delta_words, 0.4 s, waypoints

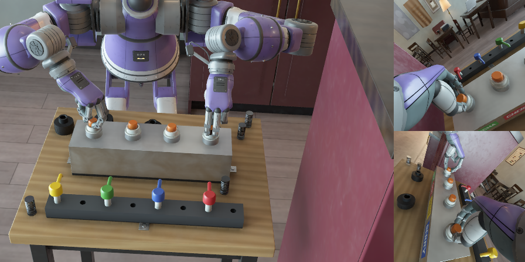R -221 825 1051, 1 100 -1, 86 -1 -51, 19, tips 15 30 124, 24 66 125, 7 62 124, -10 42 56. L 81 825 1044, 0 100 -1, 2 1 100, 19, tips 15 -29 124, 24 -64 125, 6 -63 124, -10 -43 56. Base. Camera 1789, 3 63 78, 100 -5 0

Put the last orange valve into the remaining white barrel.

R left 11 up 22 near 16 cw 3 open 19t500491500i500507500m500514501r500499507 L right 11 up 22 away 14 cw 4 open 19t500508500i500492500m500487501r500503507 B500500500
